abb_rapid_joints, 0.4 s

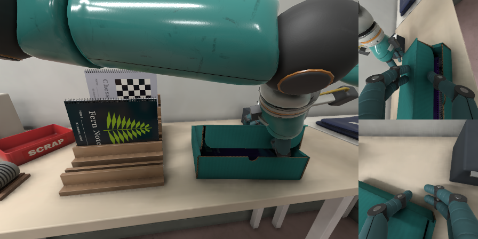R joints 64 50 -45 71 74 -57 94, 666 -231 854, 44 33 -84, 41 -90 -14, 22, tips 0 -20 145, 12 19 147, -12 19 147. L joints 91 16 -81 96 27 -68 104, 491 -194 918, 65 -42 -63, -70 -2 -71, 33, tips 0 25 144, 12 -23 146, -12 -26 146. Torso joints 466. Base. Camera 200 4 1054, 93 4 -36, 4 -100 0
T_ROB_R: MoveAbsJ [64.4,50.1,-45.1,70.8,74.1,-57.4,93.9], vmax, fine, tool0;
T_ROB_R: g_MoveTo 22.1;
T_ROB_R: Set_thumb [0.0,-20.0,145.3];
T_ROB_R: Set_index [11.5,19.4,146.6];
T_ROB_R: Set_middle [-11.5,19.1,146.7];
T_ROB_L: MoveAbsJ [91.4,16.1,-81.4,96.5,27.0,-68.1,104.0], vmax, fine, tool0;
T_ROB_L: g_MoveTo 33.0;
T_ROB_L: Set_thumb [0.0,25.5,143.9];
T_ROB_L: Set_index [11.5,-23.2,145.9];
T_ROB_L: Set_middle [-11.5,-26.1,145.6];
Set_torso [465.6];
Set_base [0.0,0.0,0.0];

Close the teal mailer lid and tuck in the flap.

T_ROB_R: MoveAbsJ [64.3,50.1,-45.3,71.0,74.0,-57.4,93.8], vmax, fine, tool0;
T_ROB_R: g_MoveTo 22.6;
T_ROB_R: Set_thumb [0.0,-20.8,145.6];
T_ROB_R: Set_index [11.5,18.8,146.4];
T_ROB_R: Set_middle [-11.5,18.6,146.6];
T_ROB_L: MoveAbsJ [88.7,14.2,-85.1,96.7,17.0,-70.0,107.1], vmax, fine, tool0;
T_ROB_L: g_MoveTo 32.2;
T_ROB_L: Set_thumb [0.0,24.7,144.1];
T_ROB_L: Set_index [11.5,-23.1,146.0];
T_ROB_L: Set_middle [-11.5,-25.6,145.5];
